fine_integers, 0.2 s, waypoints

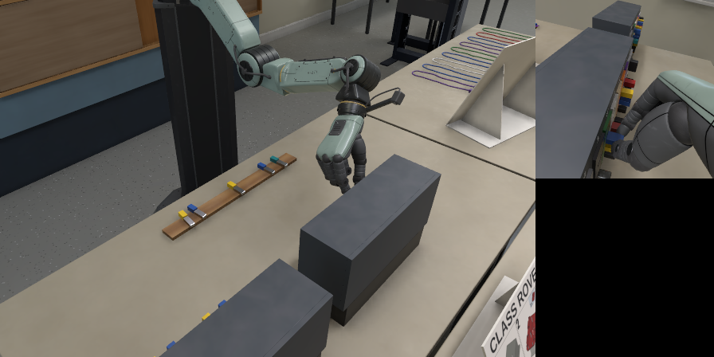R 748 359 145, 35 24 -91, 57 -82 0, 0, tips 19 42 148, 22 68 150, 8 54 76, -14 52 67. Base. Camera 1484 90 754, -79 9 -60, 11 99 0
74810,35861,14493,-28171,-8772,-6188,38,1943,4155,14836,2161,6835,15017,826,5371,7580,-1368,5216,6695,0,0,0

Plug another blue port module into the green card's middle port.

74845,35866,14481,-28174,-8761,-6191,189,1940,4050,14838,2159,6939,15018,823,5369,7563,-1366,5220,6687,2,1,0
